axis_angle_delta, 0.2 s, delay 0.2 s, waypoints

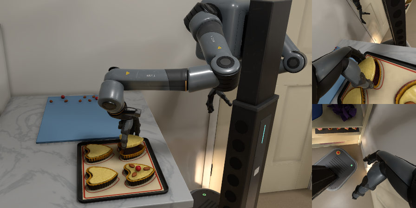R 152 -183 782, -54 4 -84, 83 20 -52, 96, tips 17 -13 122, 29 106 123, 6 107 125, -18 107 121. L 101 532 887, -1 0 -100, -39 92 0, 74, tips 17 -1 124, 28 -92 125, 6 -91 125, -13 -41 60. Base. Camera -616 1225 1432, 60 -70 -38, -75 -67 4

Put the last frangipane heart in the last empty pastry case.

right position: -0.1 0.0 -0.1; rotation: 0.25 -0.91 0.33 0.4
left position: 0.1 -0.1 -0.4; rotation: 0.47 -0.07 0.88 0.7; gripper: 6.0; thumb: 0.0 -0.3 0.0; index: 0.0 0.2 0.0; middle: 0.0 0.1 0.0; ring: 0.0 0.0 0.0
base: 0.0 0.0 0.0
